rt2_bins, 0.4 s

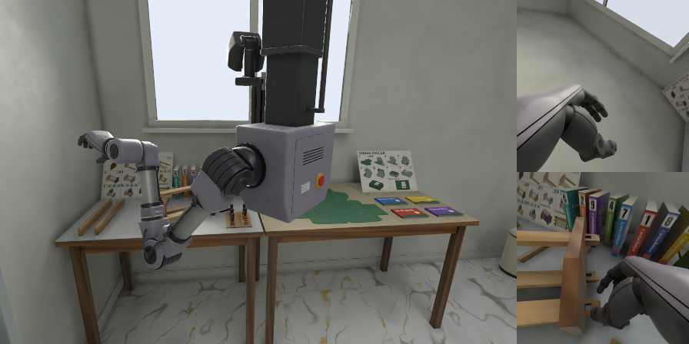R 632 -289 865, 13 45 -89, 79 -58 -18, 14, tips 16 25 125, 22 65 125, 5 43 74, -11 40 66, -27 38 60. L 578 316 1223, 79 11 -61, -62 12 -78, 42, tips 15 -18 124, 23 -75 126, 5 -75 125, -13 -76 122, -34 -76 110. Base. Camera -435 702 1438, 59 -76 -28, -78 -62 2

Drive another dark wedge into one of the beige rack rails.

0 127 124 132 128 128 128 222 128 129 128 128 128 128 128 128 128 128 128 128 128 128 128 128 128 128 128 128 128 143 128 128 128 128 128 128 128 128 128 128 128 128 128 128 128 128 128 128
